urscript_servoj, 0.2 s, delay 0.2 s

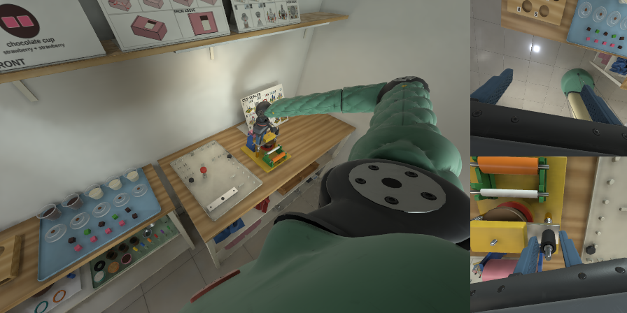R joints 72 81 -97 102 -99 66 8, 627 -626 163, 0 0 -100, -25 97 0, 34. L joints -7 109 12 104 109 -89 18, 625 634 594, 0 0 -100, 0 -100 0, 110. Torso joints 852. Base. Head -38 47. Camera 123 -49 831, 54 -42 -73, -61 -79 0
servoj([1.2503, 1.4095, -1.6844, 1.7774, -1.7226, 1.1551, 0.1457]) # right
rq_move(177) # right
servoj([-0.1303, 1.8970, 0.2179, 1.8223, 1.9030, -1.5609, 0.3068]) # left
rq_move(0) # left
set_torso([0.852])
set_base([0.000, 0.000, 0.0000])
set_head([-0.6560, 0.8185])

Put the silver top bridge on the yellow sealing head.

servoj([1.2711, 1.4310, -1.6584, 1.8029, -1.7106, 1.1999, 0.1428]) # right
servoj([-0.1281, 1.8960, 0.2170, 1.8231, 1.9023, -1.5618, 0.3072]) # left
set_base([0.000, 0.000, 0.0002])
set_head([-0.6543, 0.8182])
